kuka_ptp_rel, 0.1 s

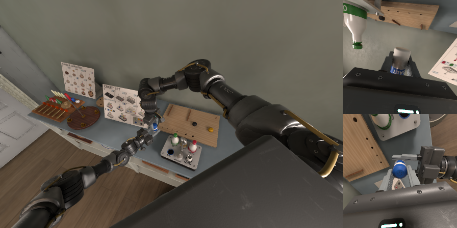R joints 84 13 -107 80 -71 -3 122, 551 -126 198, 1 0 -100, -57 82 -1, 36. L joints 46 6 -100 57 19 18 57, 555 -137 144, 35 -93 -14, 94 35 1, 34. Torso joints 892. Base. Camera 120 -35 814, 58 -29 -76, -45 -89 0

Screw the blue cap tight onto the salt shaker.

R: PTP_REL {A1 -0.82, A2 0.16, A3 1.74, A4 -0.31, A5 -1.36, A6 -1.02, A7 8.11}
R: GRIP(0.0)
L: PTP_REL {A1 0.07, A2 0.08, A3 0.00, A4 0.19, A5 -0.04, A6 -0.10, A7 0.02}
L: GRIP(0.0)
SET_torso({t1 -0.8})
